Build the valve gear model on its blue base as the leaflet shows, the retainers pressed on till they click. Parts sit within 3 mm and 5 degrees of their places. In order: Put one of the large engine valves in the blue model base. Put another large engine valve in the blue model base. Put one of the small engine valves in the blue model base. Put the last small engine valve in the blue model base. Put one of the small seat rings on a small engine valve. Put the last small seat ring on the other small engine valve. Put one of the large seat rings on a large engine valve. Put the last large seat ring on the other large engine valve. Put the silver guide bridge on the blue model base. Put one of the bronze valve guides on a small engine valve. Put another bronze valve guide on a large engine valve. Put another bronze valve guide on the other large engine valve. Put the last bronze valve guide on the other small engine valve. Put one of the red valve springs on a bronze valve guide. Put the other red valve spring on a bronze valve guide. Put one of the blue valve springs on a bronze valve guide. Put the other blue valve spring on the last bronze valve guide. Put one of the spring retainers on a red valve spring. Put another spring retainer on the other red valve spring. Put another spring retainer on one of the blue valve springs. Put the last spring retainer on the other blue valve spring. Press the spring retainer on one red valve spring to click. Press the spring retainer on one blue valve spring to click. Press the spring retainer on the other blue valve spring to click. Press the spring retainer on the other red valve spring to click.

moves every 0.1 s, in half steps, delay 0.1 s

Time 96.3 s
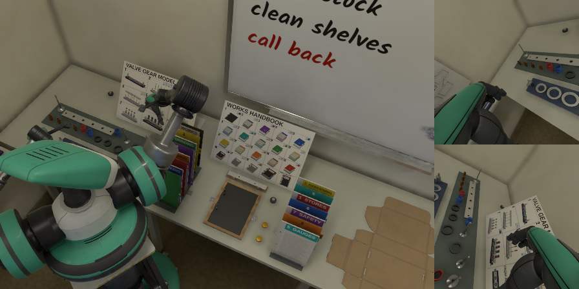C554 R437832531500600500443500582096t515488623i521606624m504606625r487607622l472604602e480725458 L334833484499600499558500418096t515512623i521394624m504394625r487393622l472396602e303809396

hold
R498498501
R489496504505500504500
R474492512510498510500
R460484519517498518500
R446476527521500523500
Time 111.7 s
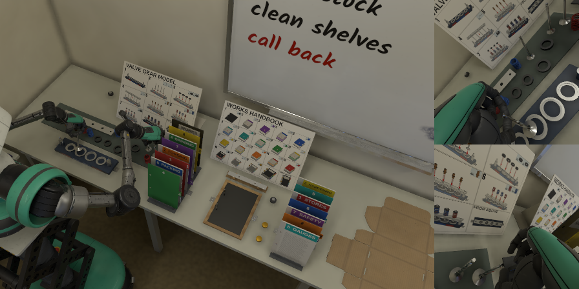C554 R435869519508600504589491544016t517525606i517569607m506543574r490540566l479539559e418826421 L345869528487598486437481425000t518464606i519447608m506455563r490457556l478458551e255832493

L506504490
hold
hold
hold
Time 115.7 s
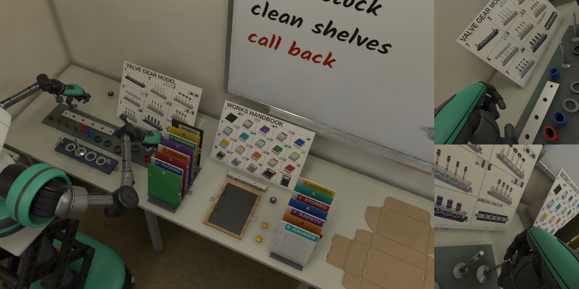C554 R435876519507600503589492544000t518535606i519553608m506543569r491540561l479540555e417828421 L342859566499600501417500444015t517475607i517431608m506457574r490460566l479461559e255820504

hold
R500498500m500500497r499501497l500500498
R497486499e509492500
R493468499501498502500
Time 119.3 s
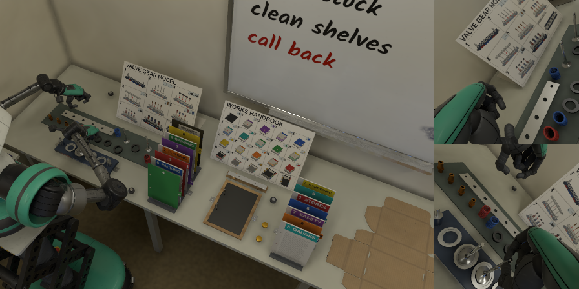C554 R359873519501600494519506598000t517535606i519553608m507545562r490542556l478542551e405832430 L342860566499600501417500444015t517475607i517431608m506457574r490460566l479461559e255820504

R497500481520500496500
R496502489512500498500
hold
hold
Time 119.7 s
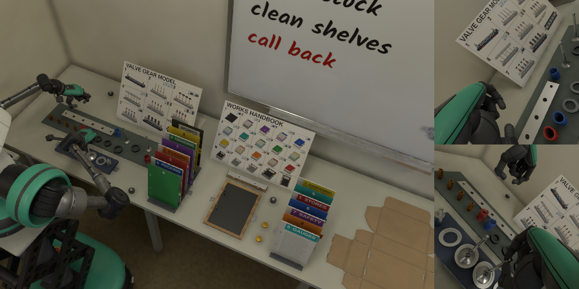C554 R359873516503600507519492598000t517535606i519553608m507545562r490542556l478542551e407834423 L342859566499600501417500444015t517475607i517431608m506457574r490460566l479461559e255820504

hold
hold
R502498499t501502499i500498499 L511500494
Rt500500499i500499500 L526504488
Rt500499500i500501500 L546508480502500499500
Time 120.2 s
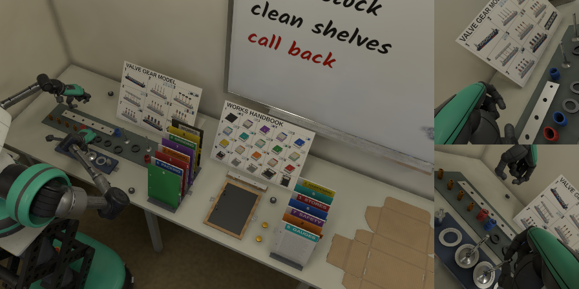C554 R359873516503600507519492598000t517535606i519553608m507545562r490542556l478542551e407834422 L342859566499600501417500444015t517475607i517431608m506457574r490460566l479461559e255820504

R502498499t500498500i500502500 L563512470504500498500
R507496496t500497500i500503499 L582514462503500496500
R516492491500502500500t500497501i500503499 L592514456503500496500
R533494485498504501500t500493501i499510500m500499504r500500503l500498503 L596516455503500496500
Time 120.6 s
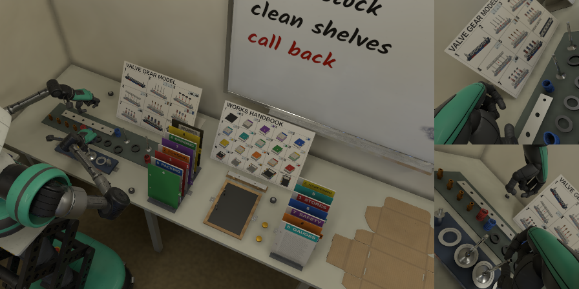C554 R359873516503600507519492598002t517533606i519555608m507545562r490542556l478542551e408834422 L356862560501600502417502444015t517475607i517431608m506457574r490460566l479461559e264823503

R549494478498506501500t499492500i498512500m500498507r500499503l500499503e534486475 L596518455503500496500
R568496470496508502500t500494500m500499508r500498507l501498506 L597516456503500496500
R581498465496510502500t500498500i499505500m500499507l500500504 L597514456505500497500
R588502461495510503500m500500505l500500503 L587514459505500497500
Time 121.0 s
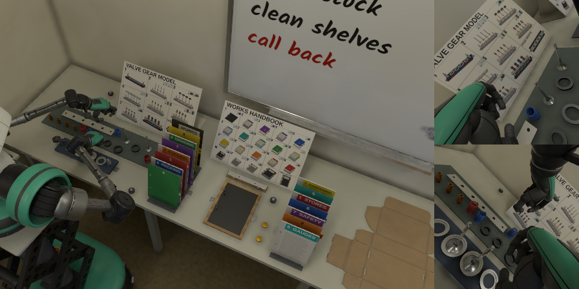C554 R370871511502600506523494597015t517525607i517567608m507543569r490541560l478541554e415832416 L377866550503600503417504444015t517475607i517431608m506457574r490460566l479461559e279826501

R590502460495510503500r500500502l500500502 L572512465
R590500460496510500500m500500502r500500502 L550508475501500497500
R586502462496510500500r500500502e541462446 L533506485
R575502466496508502500r500500502l500500501e536460453 L514504492
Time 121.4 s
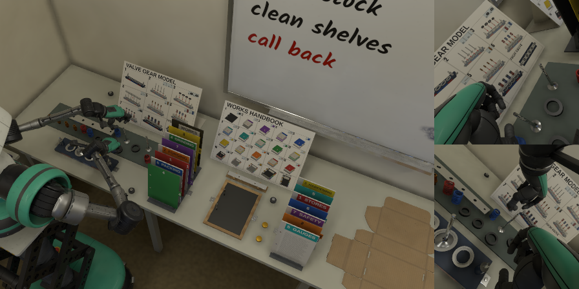C554 R389872502501600503531497595016t517525607i517568608m506543574r490540564l478540558e424826403 L393869543505600505417507444015t517475607i517431608m506457574r490460566l479461559e291826497

R563500473496506502500
R546500480496504502500
R530500488498504501500l501499501
R513500495
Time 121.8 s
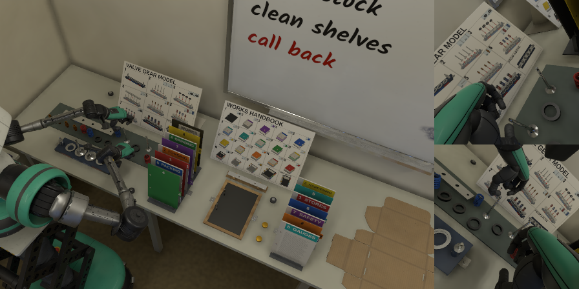C554 R403872495500600500535500594015t517525607i517568608m506543574r490540566l478540559e430819394 L395869542505600505417507444015t517475607i517431608m506457574r490460566l479461559e293826497

R504500498
hold
L500498500
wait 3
L500498500
hold
hold
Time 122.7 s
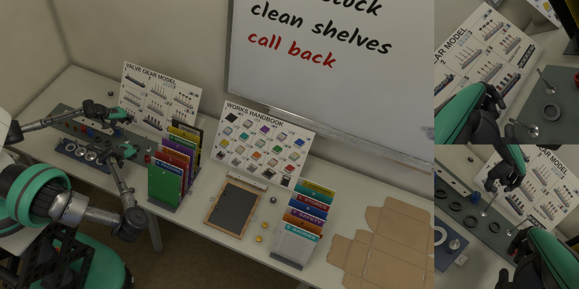C554 R404872495500600500536500593015t517525607i517568608m506543574r490540566l479539560e430818393 L395869542505600505418507444015t517475607i517431608m506457574r490460566l479461559e293826497

hold
L500510500502500499500t500495500i500505500
L500522500
L498530501
L500526500i500505500
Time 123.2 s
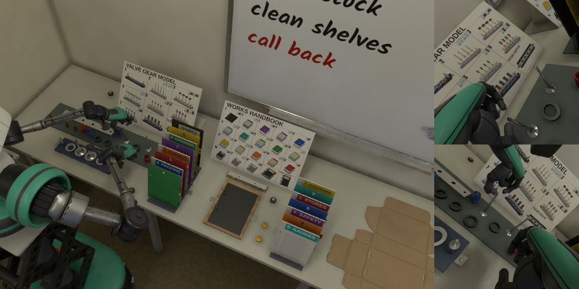C554 R404872495500600500536500593015t517525607i517568608m506543574r490540566l479539560e430818393 L395871542505600506418508444011t517471607i517435608m506457574r490460566l479461559e293827496

L500518500i500505500
L500510500501500497500t500499500
Lt501497500i501505500
L500500500500500500500t501496500i501505500
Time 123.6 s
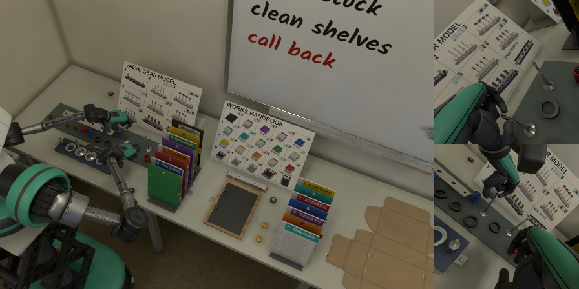C554 R404872495500600500536500593015t517525607i517568608m506543574r490540566l479539560e430818393 L395876542506600506418508444006t517469607i518440608m506457574r490460566l479461559e293828495

L500498500t500496500i500505500
Lt500497500i501505500
Lt500497500i501505500
Lt500501499i500501499
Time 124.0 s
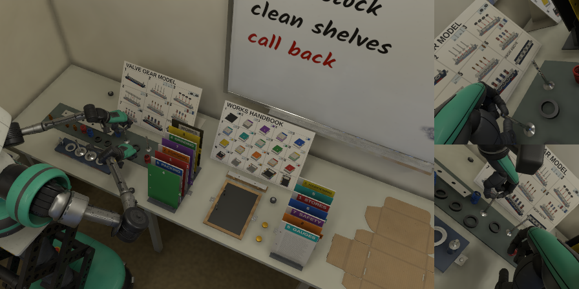C554 R404872495500600500536500593015t517525607i517568608m506543574r490540566l479539560e430818393 L395876542506600506417508444000t518465607i519445608m506457574r490460566l479461559e293828495

Lt500499498i500502498m500500499r500500499l500500499
Lt500497497i500503497m500500497r500500497l500500497
hold
Lt501495498i501504498m500500497r500500497
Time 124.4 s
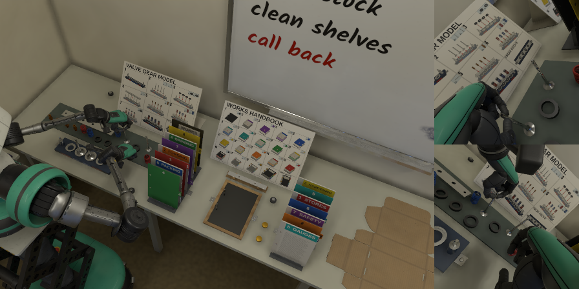C554 R404872495500600500536500593015t517525607i517568608m506543574r490540566l479539560e430818393 L395876542506600506418508444000t518465606i519447607m507456573r490460565l479461558e293828495

L499498498m500500497r500500497l501499498
L495492498m500500497l501499498
L486486499498498501500m500500497r500500497l501499498
L469482497496496505500i500504498m500500497r500500497l500500498e473500513
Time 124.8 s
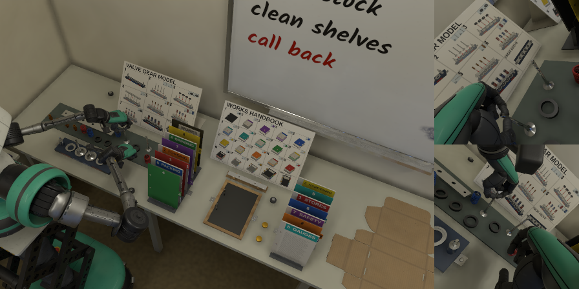C554 R404872495500600500536500593015t517525607i517568608m506543574r490540566l479539560e430818393 L395875542506600506418508444000t518464606i519447607m507456569r490460561l479460555e292828495

L451480493495494507500
L431480490494492510500m500500497r500499497l500500498
L411482487491490512500
L401488486489488513500
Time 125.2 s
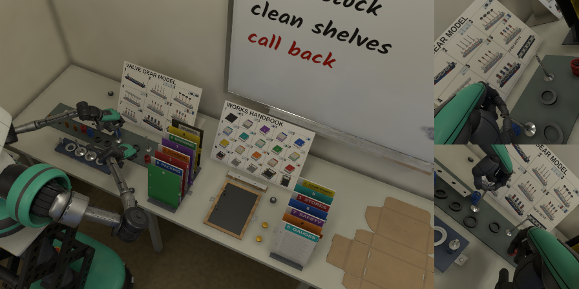C554 R404872495500600500536500593015t517525607i517568608m506543574r490540566l479539560e430819393 L384871540501600503420503440000t518464606i519447607m507456566r490460558l479460553e284829497

L398492485487486514500m500499498r499499499l500499499
L397494486487486514500
L395496487487488514500
L397500486487488514500r500498499
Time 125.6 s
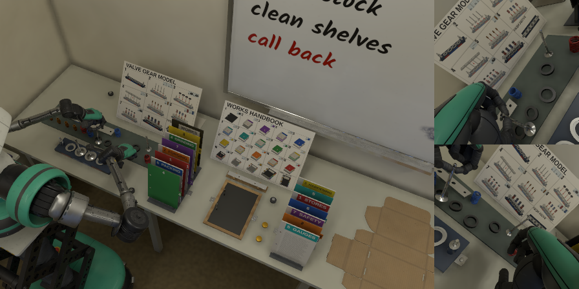C554 R404872495500600500536500593015t517525607i517568608m506543574r490540566l479539560e430819393 L362869537493600495426491433000t518464606i519447607m507455563r490459557l478459552e268831497

L401502486487488514500
L414504488489488513500e441486496
L431506490490490510500
L453506494492494507500
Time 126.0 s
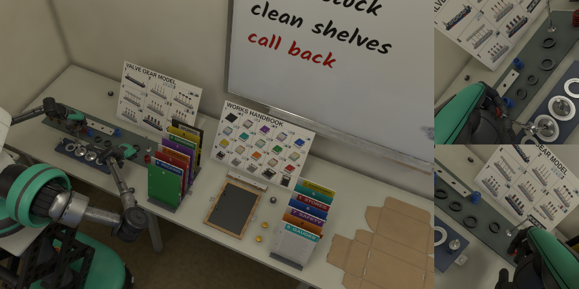C554 R404872495500600500536500593015t517525607i517568608m506543574r490540566l479539560e430819393 L341869534485598486434479428000t518464606i519447607m507455563r490457556l478458551e253829496

L471506497
L486504499497500504500
hold
hold
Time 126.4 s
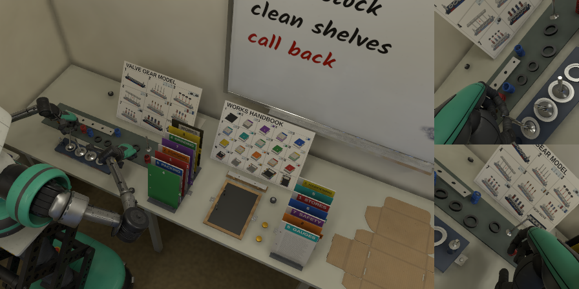C554 R404872495500600500536500593015t517525607i517568608m506543574r490540566l479539560e430819393 L334871533482597482437475427000t518464606i519447607m507455563r490457556l478458551e248828495

hold
L501506502498498501500
L501512502497498499500
L500512500
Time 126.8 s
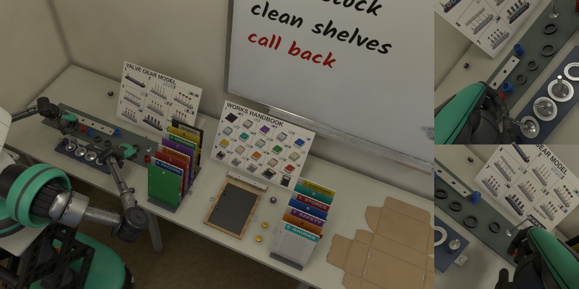C554 R404872495500600500536500593015t517525607i517568608m506543574r490540566l479539560e430819393 L334871533481596481437474427000t518464606i519447607m507455563r490457556l478458551e249828495

L500508500
L501504502502500499500
L503500501506500494500
L494498494516500487500
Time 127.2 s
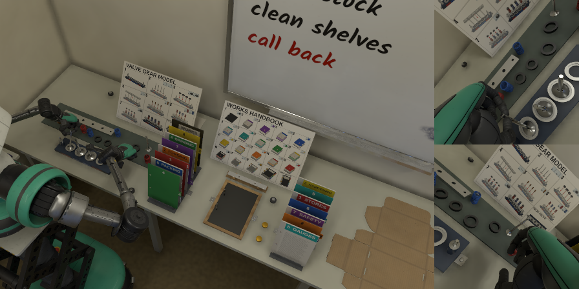C554 R404872495500600500536500593015t517525607i517568608m506543574r490540566l479539560e430819393 L334873533482596481437474427000t518464606i519447607m507455563r490457556l478458551e249828494

L484496484523500480500
L479496477527498478500
L480498477527500478500
L488502482520500482500
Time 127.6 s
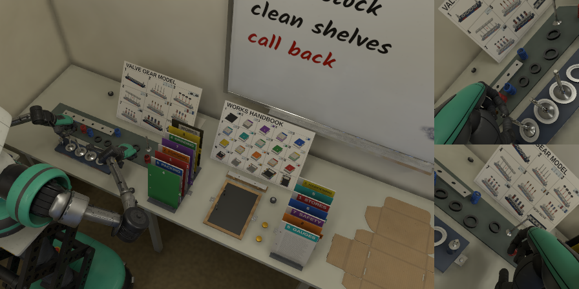C554 R404872495500600500536500593015t517525607i517568608m506543574r490540566l479539560e430819393 L332873531495600496435493424000t518464606i519447607m507455563r490457556l478458551e238828488

L493502490512500489500
hold
L499500498
hold
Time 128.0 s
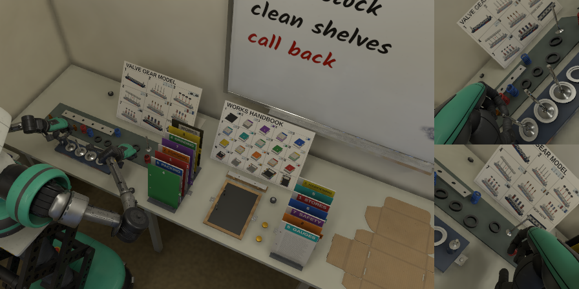C554 R404872495500600500536500593015t517525607i517568608m506543574r490540566l479539560e430819393 L331873529504600506435507424000t518464606i519447607m507455563r490457556l478458551e231826483

hold
L501494502498500501500
L502490504496500502500
L506488506492500507500
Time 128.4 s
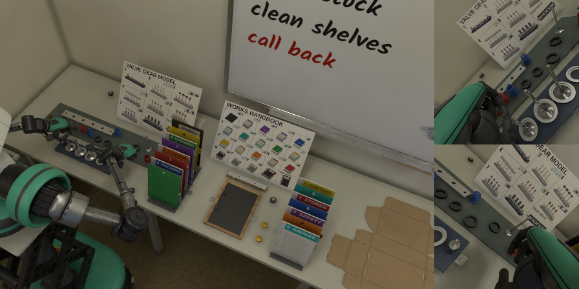C554 R404872495500600500536500593015t517525607i517568608m506543574r490540566l479539560e430819393 L331873529503600506435506424000t518464606i519447607m507455563r490457556l478458551e231826484

L507490510486500512500
L511494512481500515500
L513496516477500517500
L513498516478500519500
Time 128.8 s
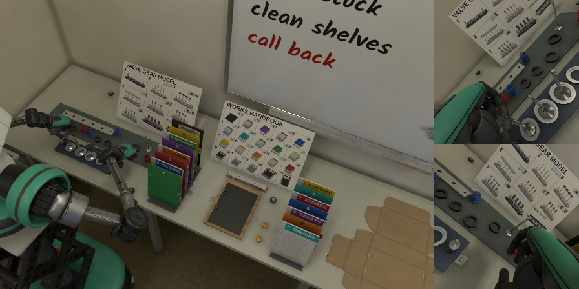C554 R404872495500600500536500593015t517525607i517568608m506543574r490540566l479539560e430819393 L332871530497600498435497424000t518464606i519447607m507455563r490457556l478458551e237827488

L511498512481502515500
L508500507485502510500
L505500504490500507500
hold
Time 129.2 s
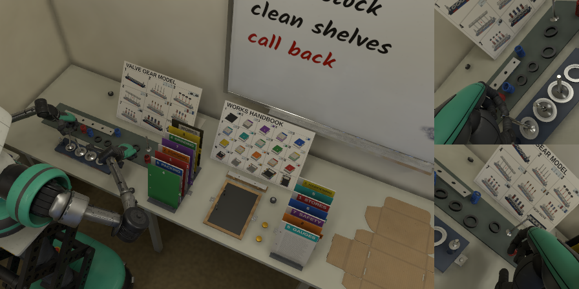C554 R404872495500600500536500593015t517525607i517568608m506543574r490540566l479539560e430819393 L334871532485597482436476427000t518464606i519447607m507455563r490457556l478458551e247828494

hold
L500498500
hold
L500500500
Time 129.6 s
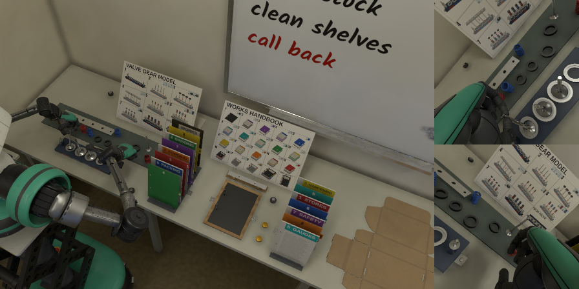C554 R404872495500600500536500593015t517525607i517568608m506543574r490540566l479539560e430819393 L334871533483597480437474427000t518464606i519447607m507455563r490457556l478458551e248828494

L500504500501500502500
L498510501501500506500
L499510503
L501508502
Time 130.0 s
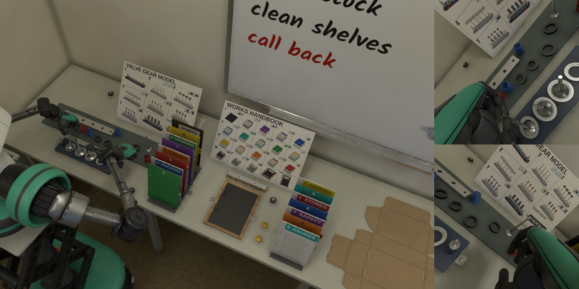C554 R404872495500600500536500593015t517525607i517568608m506543574r490540566l479539560e430819393 L334872533481596481437473427000t518464606i519447607m507455563r490457556l478458551e249828495

L503504501504500498500
L501500502506500494500
L492498493516500487500
L484496484523500480500
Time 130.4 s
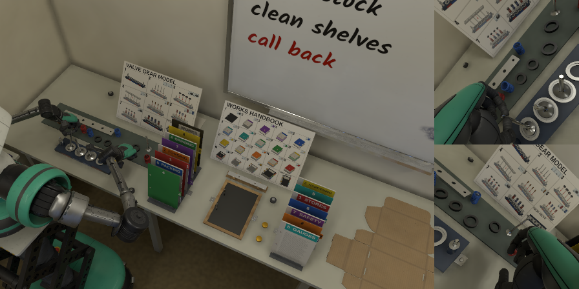C554 R404872495500600500536500593015t517525607i517568608m506543574r490540566l479539560e430819393 L334873533482597483437475426000t518464606i519447607m507455563r490457556l478458551e248828494

L480498477528500476500
L480498477526500477500
L488500482520500482500
L494502489513500491500t500497499i501505497
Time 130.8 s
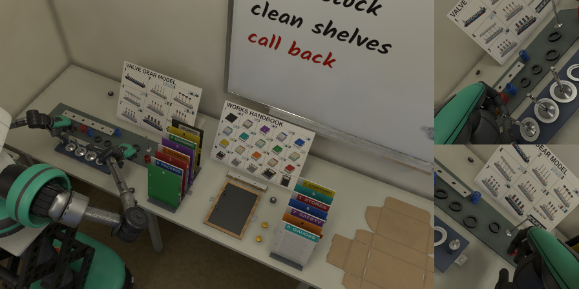C554 R404872495500600500536500593015t517525607i517568608m506543574r490540566l479539560e430819393 L331873530498600502435500424000t518464606i519447607m507455563r490457556l478458551e235827486

L497502495
hold
hold
hold
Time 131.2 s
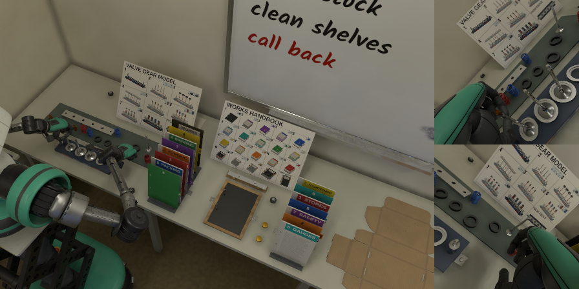C554 R404872495500600500536500593015t517525607i517568608m506543574r490540566l479539560e430819393 L331873529502600507435507424000t518465606i519447607m507455563r490457556l478458551e231826483

hold
hold
hold
L498500501
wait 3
R505498509500502500500 Lt500498499i500502499
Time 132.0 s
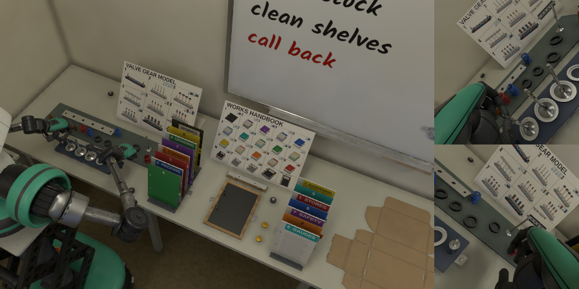C554 R404872495500600500536500593015t517525607i517568608m506543574r490540566l479539560e430819393 L330873529502600507435507424000t518465606i519447607m507455563r490457556l478458551e231826484

R512496518502506499500 L500498500t500499500i500501500
R522494536502510499500 Lt500501500i500499500
R530492550504514498500 L500496500t500502500i500498500
R538490566504520498500 L500488500499502498500t500503500i500498500
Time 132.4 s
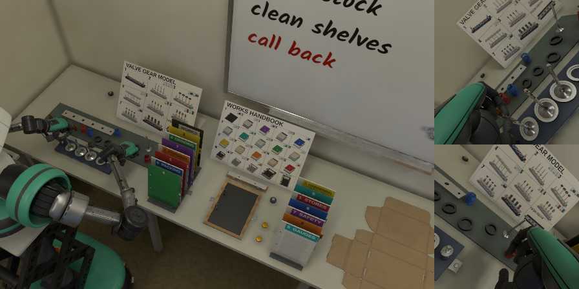C554 R407871499500600501540499592015t517525607i517568608m506543574r490540566l479539560e430820397 L330873529502600507435507424000t518466606i519447608m507455563r490457556l478458551e231826484

R546490575505524497500 L501476502t500503500i500497499
R547490582505524497500e480508568 L501466511498504501500t500508502i499489500m500501504r500502504l500501502e499482519
R546492580505524497500 L502464520498510501500t499512500i498484500m500502507l501503503
R541494571504520495500 L502478533496518502500t498513501i498482500m500502508r500502507l500502505
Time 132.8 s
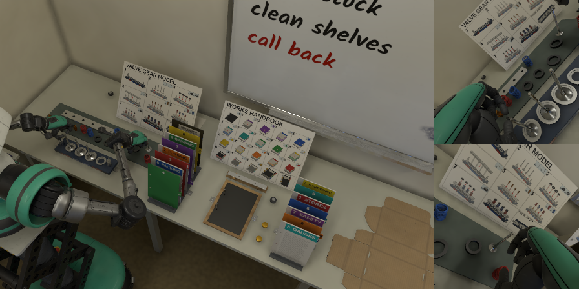C554 R416870514502600503554496584015t517525607i517568608m506543574r490540566l479539560e426823409 L331868530503600507434507425006t518470607i519442607m507456563r490457556l478459552e231824486

R533498557504516495500 L503496544495522503500i498488500m500500506
R524500539504512498500 L503514548495524503500t499503500m500499505l500500503
R516502525504508498500 L503528544495524503500r500500502
L502528533496518502500t500500499r500500502l501500502
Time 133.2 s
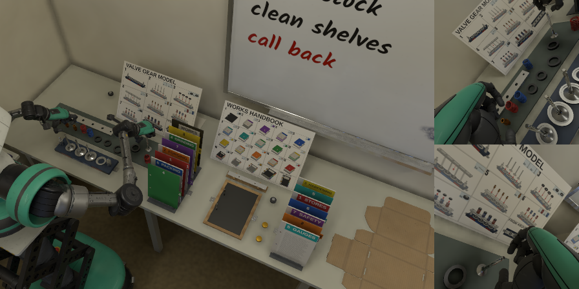C554 R424869527504600505564494577015t517525607i517568608m506543574r490540566l479539560e421823421 L331867538501600503423503436027t516482607i516424607m507457572r490459563l478461557e233821491

R502500504 L503518521498512501500r500500502
L500510509r500500502l500500502
Ll500500501
hold
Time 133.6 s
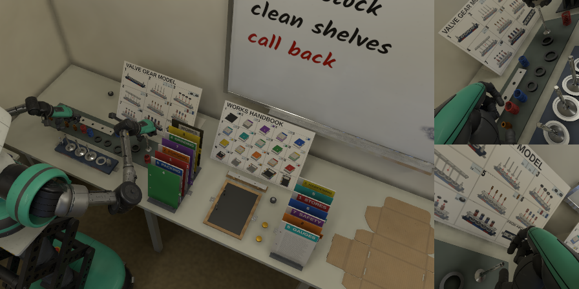C554 R425869529505600506565492575015t517525607i517568608m506543574r490540566l479539560e420823422 L332872543500600501417500444027t516482607i516424607m507456574r490459565l479461559e235821493

hold
R500510500500502500500t500503500i500497500
R502522499t501505500i501495500
R500528500i501495500
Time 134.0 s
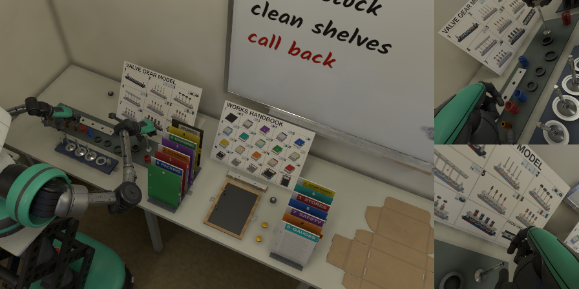C554 R425870529505600506566492575015t517526607i517568608m506543574r490540566l479539560e420823422 L332872543500600501417501444027t516482607i516424607m507456574r490459566l478461559e235821493

R500526500i501495500
R499518498t500502499i501495500
R499508498i500495500
R500502500t499502500i500495500
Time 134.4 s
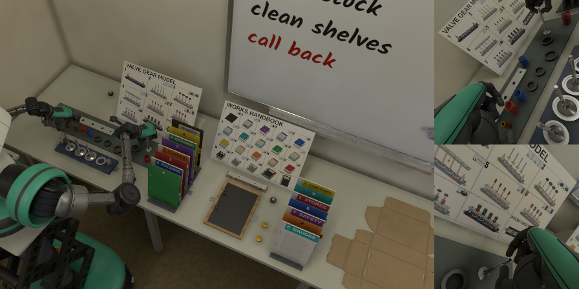C554 R425875529505600506566492575007t518530607i518561608m507543574r490540566l479539560e419825422 L332872543500600501417501444027t516482607i516424607m507456574r490459566l478461559e235821493

Rt500503500i500495500
Rt500504500i501495500
Rt500504500i501495500
Rt500504500i501495500
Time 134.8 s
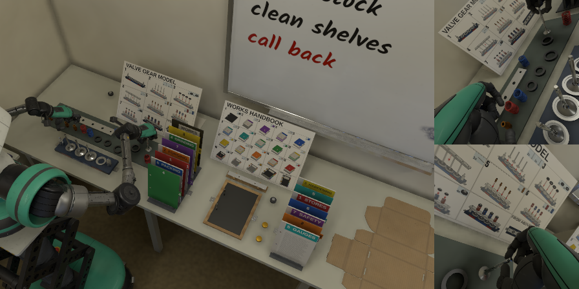C554 R425876529505600506566492575001t518533607i519555608m507543574r490540566l479539560e419825422 L332872543500600501417501444027t516482607i516424607m507456574r490459566l478461559e235821493

Rt500499499i500499499
Rt500502498i500497497m500500499r500500499l500500499
Rt501504497i501496496m500500497r500500497l500500497
Ri501496498l501500497
Ri501496498m500500497r500500497
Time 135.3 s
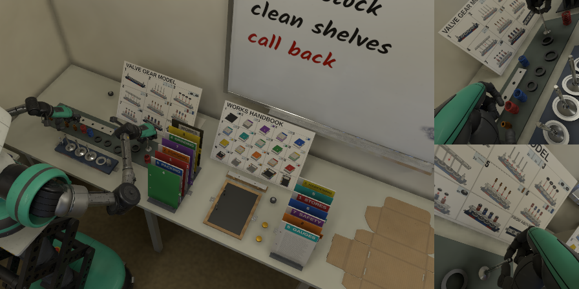C554 R425876529505600506566492575000t518535606i519553607m507543572r490540564l479539558e419825422 L332872543500600501417501444027t516482607i516424607m507456574r490459566l478461559e235821493

Rm500500497r500500497l501501498
Rt500504499i500495498m500500497l500500498
Rm500500497r500500497l500500498
R500498500m500500497r500500497l500500498
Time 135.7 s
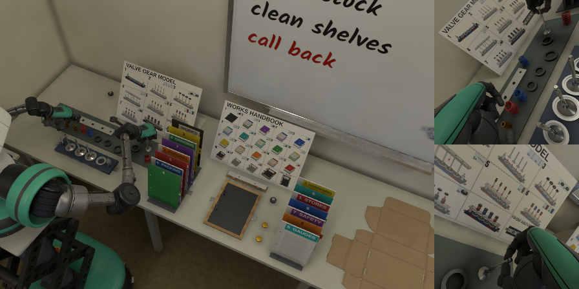C554 R425876529505600506566492575000t518535606i519553608m507543569r490540561l479540555e419825422 L332872543500600501417501444027t516482607i516424607m507456574r490459566l478461559e235821493

hold
Rt501505498m500500497r500501497l500501498
hold
hold
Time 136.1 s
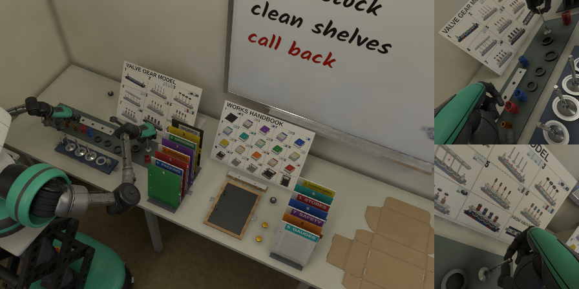C554 R425876529505600506566492575000t518535606i519552608m507543565r491540558l479540553e419825422 L332872543500600501417501444027t516482607i516424607m507456574r490459566l478461559e235821493

R494490497498498501500m500501498r499501499l500501499
R483480493496494502500
R462472489496488505500
R439468483492482507500m500501499r500502499l500501499e510492497
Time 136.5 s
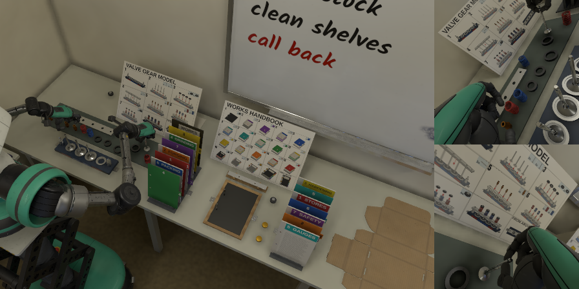C554 R423873528504600505564494577000t518535606i519552608m507544563r490541557l478541552e419825422 L332872543500600501417501444027t516482607i516424607m507456574r490459566l478461559e235821493

R418470479487476509500e506492503
R405476477483472511500e500496509
R399478473482470510500
R399480473481470508500
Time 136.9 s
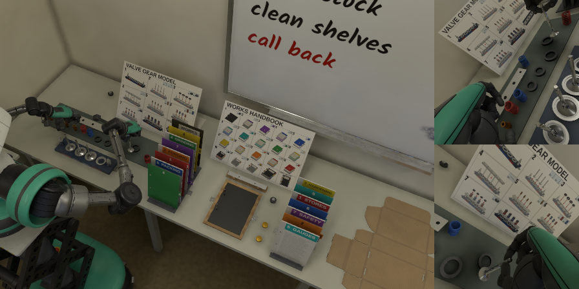C554 R404867523497600495549505587000t518535606i519552608m507545562r490543556l478542551e420824422 L332872543500600501417501444027t516482607i516424607m507456574r490459566l478461559e235821493

R397484474480470509500
R400492475481472508500
R411508478483474507500
R426524481485478506500
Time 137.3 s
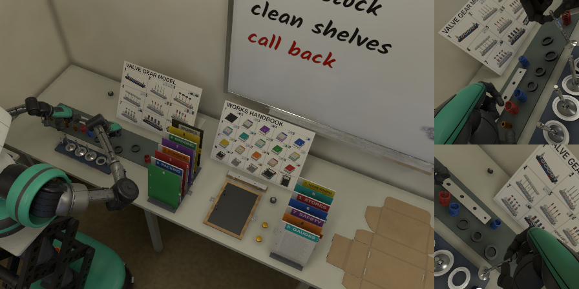C554 R383865517494598482528519594000t518535606i519552608m507545562r490543556l478542551e417824427 L331872543500600501417501444027t516482607i516424607m507456574r490459566l478461559e235821493

R451528486490486503500
R473524492494492501500
R487514498498496501500
hold
